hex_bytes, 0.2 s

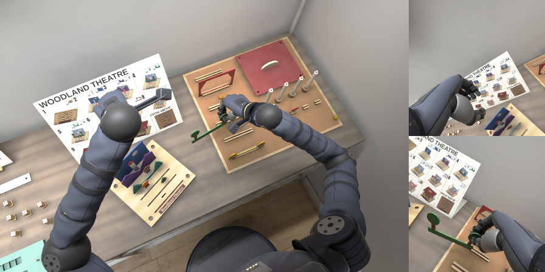R 67 932 402, -24 97 -4, -49 -8 87, 0, tips 14 42 124, 24 54 125, 5 55 125, -10 43 56, -22 42 50. L -201 698 300, 0 100 0, 56 0 -83, 30, tips 15 -24 124, 21 -69 126, 4 -69 125, -12 -70 122, -27 -72 109. Base. Camera 1083, 0 94 33, 100 0 0

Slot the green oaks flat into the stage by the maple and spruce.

A547AC85082E830753FFF800800800800800800800800800800800800800800800800800800800800800B20800800800800800800800800800800800800800800800800800800
